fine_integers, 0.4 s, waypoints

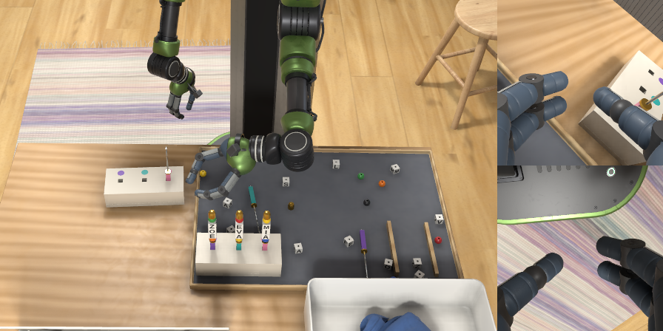R 73 -198 548, 0 -1 -100, 100 0 0, 27, tips 0 -23 145, 12 22 147, -12 22 147. L 504 281 906, 84 -33 -44, -20 -93 32, 21, tips 0 20 146, 12 -18 146, -12 -18 146. Base. Camera 1254 1034 2102, -53 -43 -73, -65 76 2
7324,-19848,54784,22135,22222,-36,2736,0,-2286,14549,1151,2161,14671,-1152,2161,14671,50419,28094,90582,23781,-206,13895,2097,0,1982,14577,1151,-1832,14615,-1152,-1819,14620,0,0,0

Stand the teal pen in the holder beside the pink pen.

7340,-19842,54784,22126,22213,-34,2722,0,-2312,14556,1152,2117,14709,-1151,2117,14709,49756,31161,90489,25909,2868,11197,2122,0,2008,14573,1151,-1842,14610,-1152,-1829,14615,2,1,-1
